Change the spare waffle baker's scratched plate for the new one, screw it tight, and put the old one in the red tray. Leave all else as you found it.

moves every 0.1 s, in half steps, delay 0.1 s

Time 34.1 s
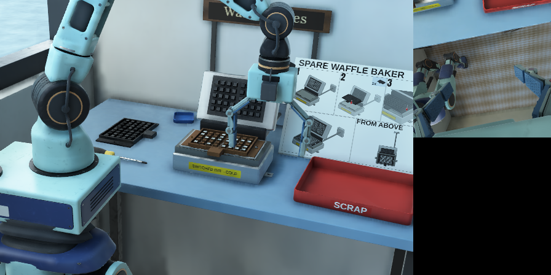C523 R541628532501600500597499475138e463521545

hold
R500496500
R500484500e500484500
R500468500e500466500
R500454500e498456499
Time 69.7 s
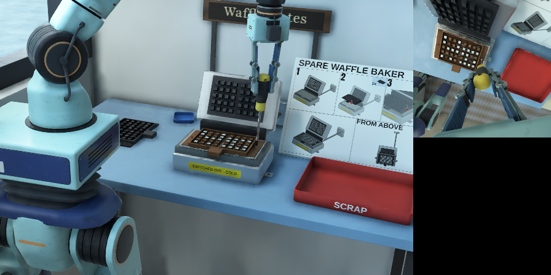C523 R546616611499600500599501516031e483511562

R496500498498612499500
R498498499498612499500
R498498499498612499500
R497500501498612499500
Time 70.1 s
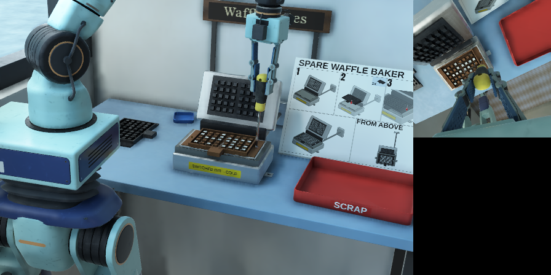C523 R545616611500600500577500437031e479510567

R497500501498612499500
R497500501498614499500
R497500501500612500500
R497500501500612500500
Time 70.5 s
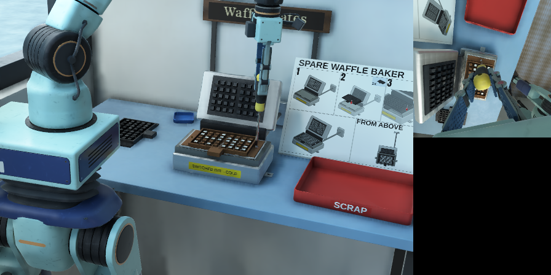C523 R545616611500600500502500400031e475510572

R499500502498610499500
R498500504498612499500
R498500504498610499500
R501500503498612499500
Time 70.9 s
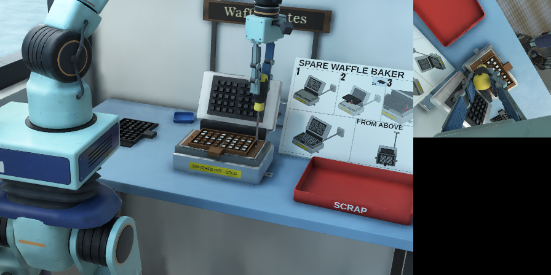C523 R544616612500600500426500432031e472511577

R503500504498614499500
R503500504498608499500
R502502501500578500500
R502504501500548500500
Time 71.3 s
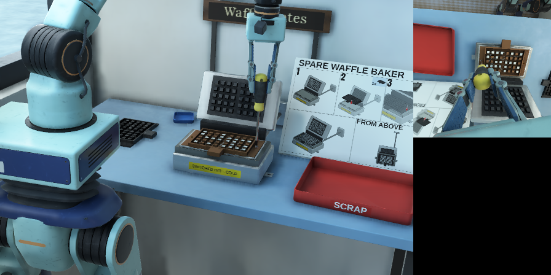C523 R545616613500600500400500507031e469514584

R501510498500524500500
R500514500500508500500
R497510501
hold
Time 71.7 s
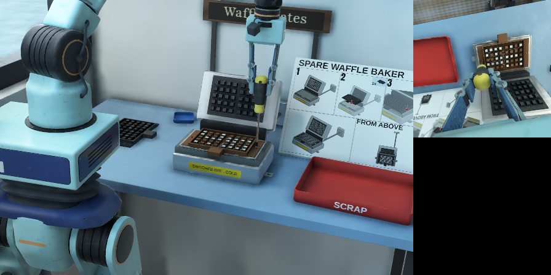C523 R545617612500600500403500523031e468515585

hold
R498508499500450500500
R496508498502402501500
R497510496501384503500
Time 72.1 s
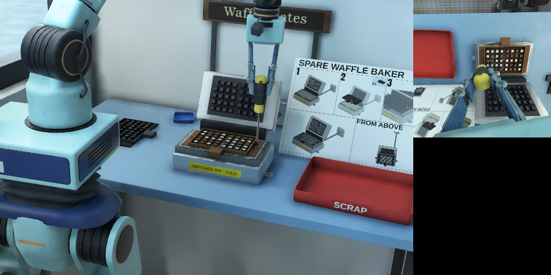C523 R544617613501600500400501498031e468514584

R499510497501382503500
R500510496501382503500
R498510495501382503500
R498510495501382503500
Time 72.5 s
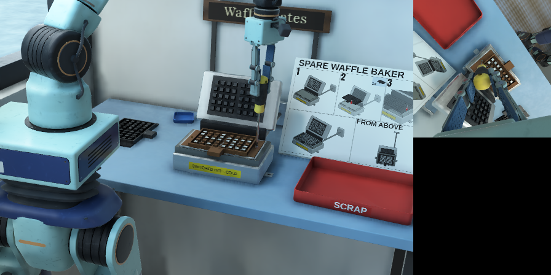C523 R545617612500600500437500422031e472512579

R500510496501382503500
R500510496499382502500
R502510496499382502500
R502510496499382502500
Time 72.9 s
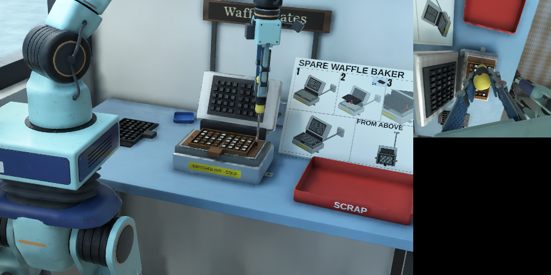C523 R545617611501600500520500402031e475511573

R502510496499382502500
R502510496499382502500e525504470
R503510499499382502500e527506471
R503510499499382502500e521506477
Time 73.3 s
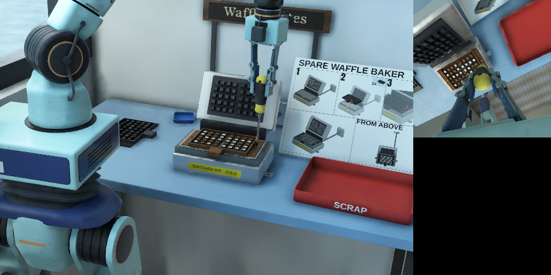C523 R545617611500600500588500453031e479511567

R503510499500380500500
R502508501500382500500
R502508501500382500500
R502508501500382500500
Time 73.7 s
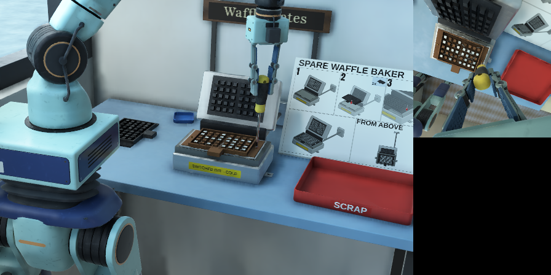C523 R546617612500600500592500539031e483512562

R500508500502382501500
R500508500502382501500
R499508502502388501500
R499500502500432500500
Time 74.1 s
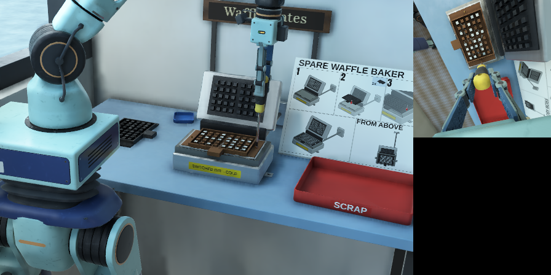C523 R546617612500600500530500596031e487513557

R500492500500482500500
R501490498500542500500
R502492496500588500500
R501496498498608499500
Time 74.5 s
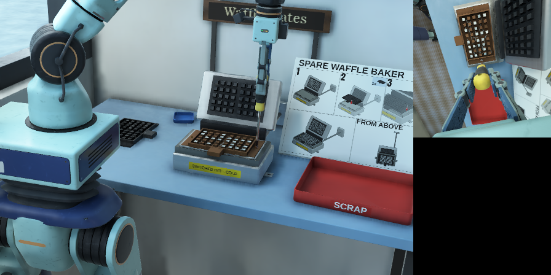C523 R546616612500600500534500594031e487513556

R499500497497610501500
R499500497497612501500
R499498497498614499500
R499498497498612499500
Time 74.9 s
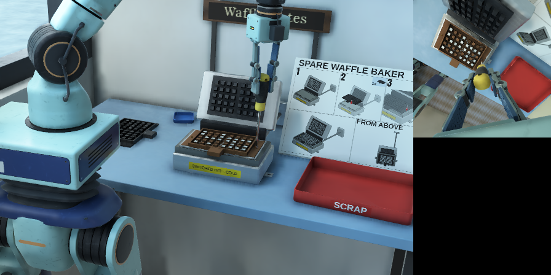C523 R546616612499600500593501537031e483511561

R497500496498612499500
R498500499498610499500
R498500499498612499500
R497500501500612500500
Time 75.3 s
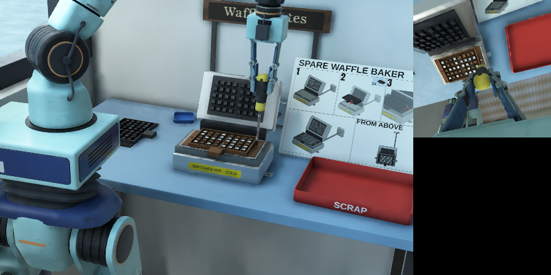C523 R545616611500600500589500454031e479510566

R496500500500610500500
R496498500498612499500e489500517
R497498501497614501500
R499500502498612499500
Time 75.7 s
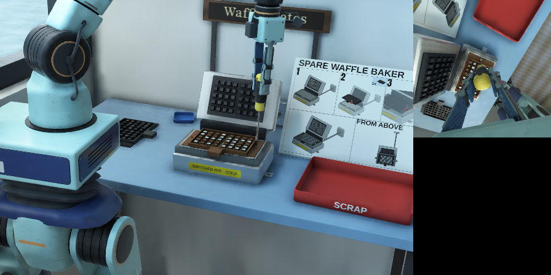C523 R545616611500600500524500403031e476510570

R499502502498612499500
R496500503500610500500
R498500504500612500500
R501500503498612499500
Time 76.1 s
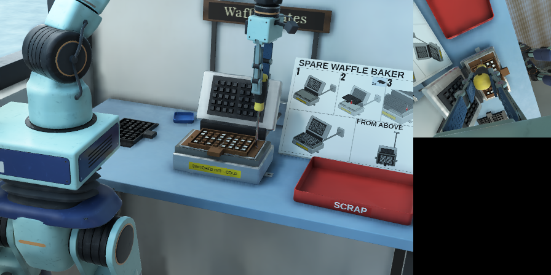C523 R544616612500600500442500419031e473511575

R501500503498612499500
R501500503498610499500
R501500503498604499500
R501502503500580500500
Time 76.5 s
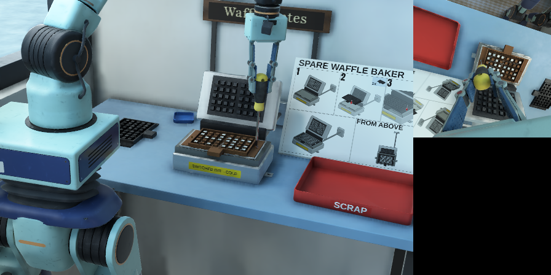C523 R544616612500600500401500490031e470512581

R501504503500550500500
R500510500500524500500
R500514500
R500512500
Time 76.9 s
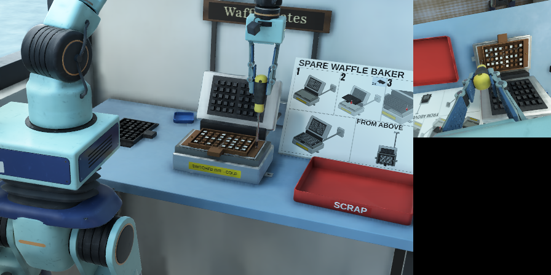C523 R545617612500600500403500523031e469514584

R500510500499500502500
hold
hold
R496508498500450500500
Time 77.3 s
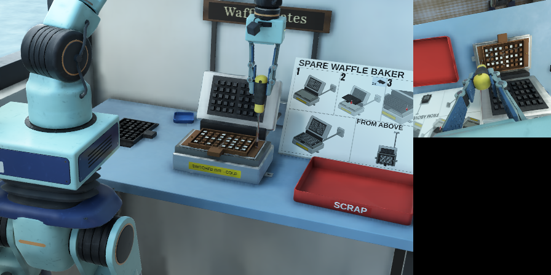C523 R545617613500600500403500523031e469514584

R496508498502402501500
R497508496501384503500
R500508496501384503500
R498508495501382503500
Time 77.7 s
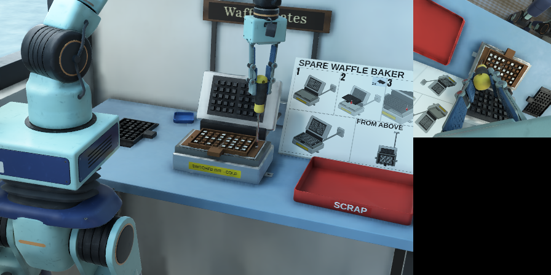C523 R544617612500600500410500456031e470513581

R498508495501382503500
R498508495501384503500
R500508496499384502500
R500508496499382502500
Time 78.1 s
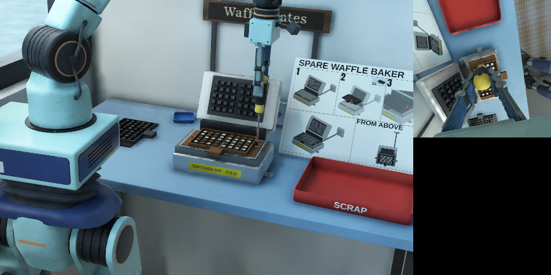C523 R545617612501600500476500403031e474511575

R502508496499384502500
R502508496501384503500
R504508497499382502500
R504508497499382502500
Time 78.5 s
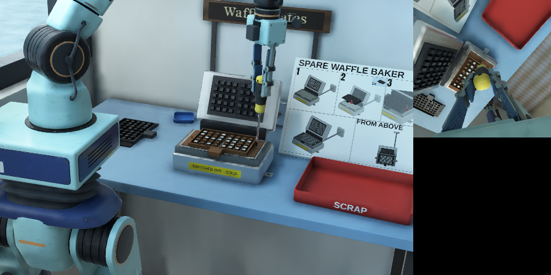C523 R545617611500600501559500419031e477510569

R504508497499380502500
R504508497500382500500e524506472
R503508499500382500500
R503508499500384500500
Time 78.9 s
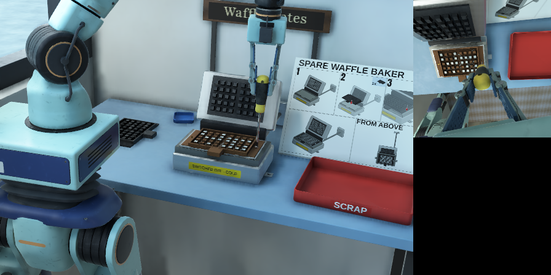C523 R546617611500600500600500495031e481511564

R502508501500384500500
R502508501500382500500
R501508503500380500500
R501508503502382501500
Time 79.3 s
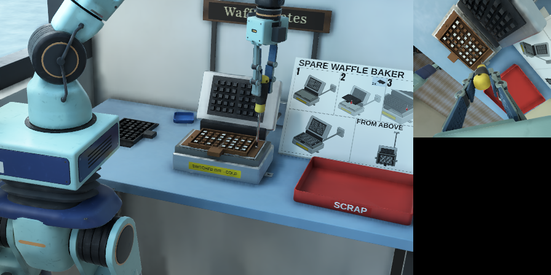C523 R546617612500600500568500573031e485512559

R499508502502390501500
R500508500502430501500
R500508500500474500500
hold
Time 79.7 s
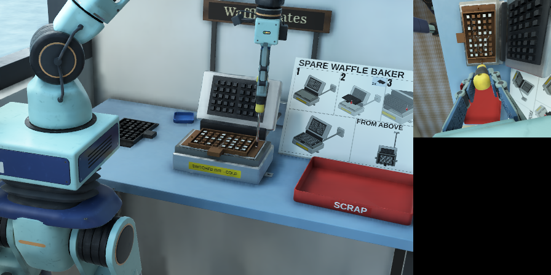C523 R546617612500600500512500599031e488514556

R500508500500498500500
hold
R500504500500500500505
R497486501500502500500
R488466505500510500500
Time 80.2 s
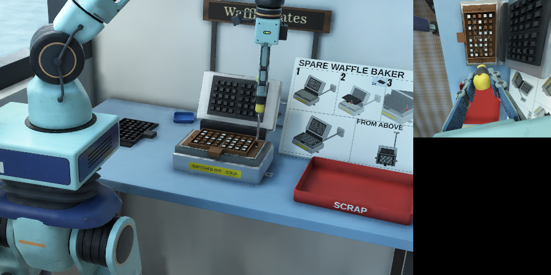C523 R546617612500600500511500599031e488514556

R458456518501544503500
R425462532502578505500
R406474540501596507500
R399484538503604506500
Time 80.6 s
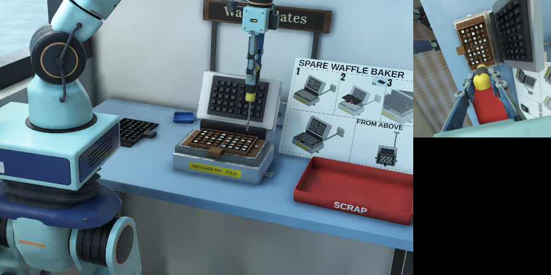C523 R537610616498600501542500591031e481508557

R396490532504606505500
R394492524504606505500
R395496518505606503500
R395500513505606503500
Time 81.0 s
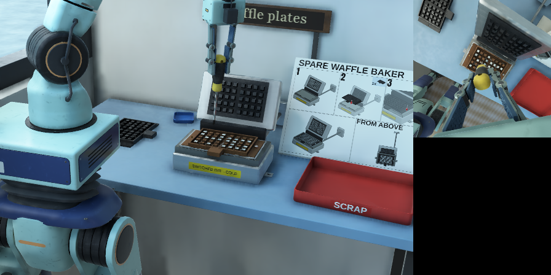C523 R514607624498600507594499533031e465500558

R399502509506600501500
R405508507505596498500
R414516503504590497500
R420524500504586497500
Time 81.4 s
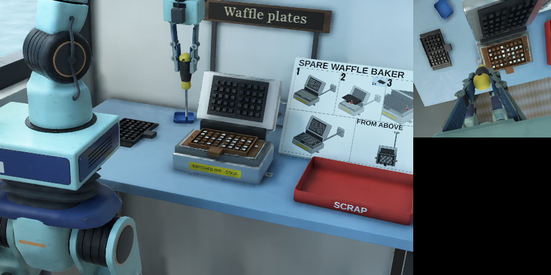C523 R492608626506599512591499458031e447493554

R426528498504584497500
R432532495504580497500
R432540490502580496500
R432546490501580494500
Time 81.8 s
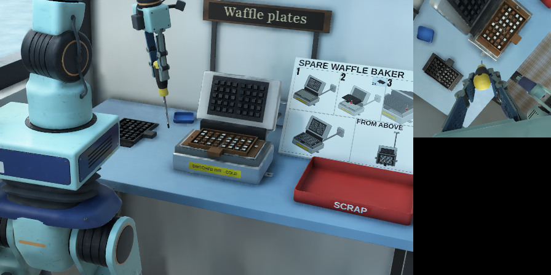C523 R475614626516598508548500412031e440492554

R432550490501580494500
R432554490501578494500e497516555
R441562495500558487500
R452572501497534480500
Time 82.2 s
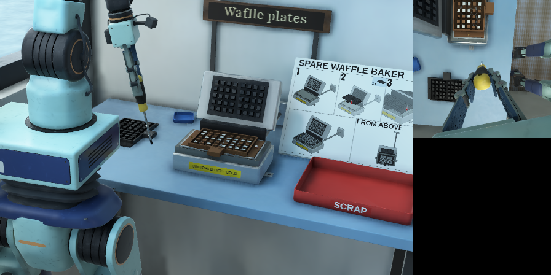C523 R460625624522597497490499400031e438495564

R451572507496516482500
R445564513498504487500
R440556515499500493500
R434554516
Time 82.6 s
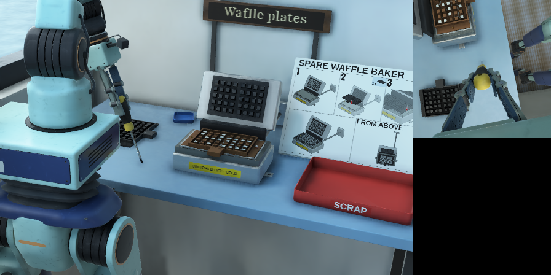C523 R449640625534594490475499403031e432503583

R440562515
R444568515501500503500
R452570513e471550553
R459574509e472554551
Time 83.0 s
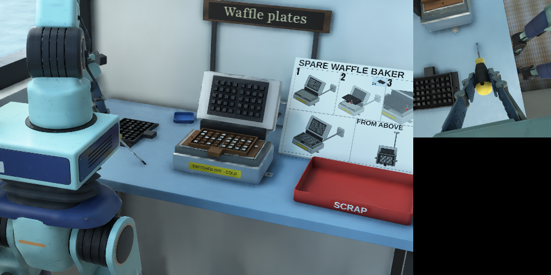C523 R435654629536593490475499403032e423512595

R471568507502500501500e474550543
R481556506e477542533
R489544503
R492534502
